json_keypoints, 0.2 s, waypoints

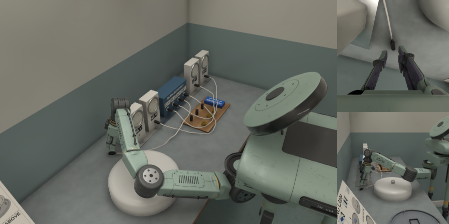R 839 12 69, 29 10 -95, -33 94 0, 28. Base. Camera 120 729 976, 39 -70 -60, -89 -46 -4
{"arm": {"points": [804.8, -0.5, 183.7, 847.2, -11.1, 69.4, 831.5, 34.2, 69.4]}, "base": [0.0, 0.0, 0.000]}

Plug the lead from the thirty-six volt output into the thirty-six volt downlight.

{"arm": {"points": [804.0, -1.4, 167.7, 846.6, -11.6, 53.4, 830.5, 33.6, 53.4]}, "base": [0.1, 0.0, 0.000]}
